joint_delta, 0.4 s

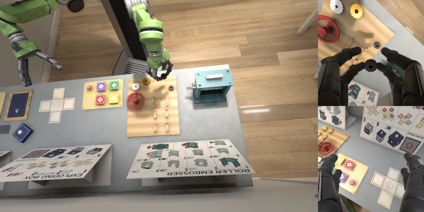R joints -2 -29 75 74 62 -95 78, 567 -45 266, 55 56 -62, 74 -67 5, 126, tips 18 -74 147, 18 74 147, -18 74 147, -18 -74 147. L joints 37 -26 74 72 112 156 41, 377 426 169, 4 5 -100, -83 56 -1, 38, tips 18 27 147, 18 -27 146, -18 -19 148, -18 19 148. Torso joints 754. Base. Camera 762 632 918, -29 -21 -94, -31 94 -12

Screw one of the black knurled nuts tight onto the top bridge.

R500508487509501495505500r500500500 L623516526512664296556501t500500500i500501500m500515495r500485495 B500500500
